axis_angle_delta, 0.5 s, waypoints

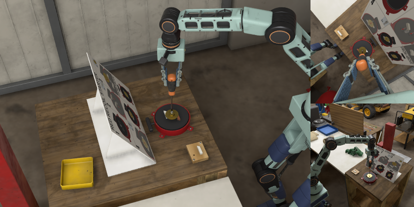R 564 -214 243, 0 0 -100, 94 -35 0, 32. Base. Camera 886 922 1434, -14 -65 -75, -97 26 -4

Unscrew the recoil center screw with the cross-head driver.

position: 0.0 0.0 -0.8; gripper: 2.2
base: 0.0 0.0 0.0
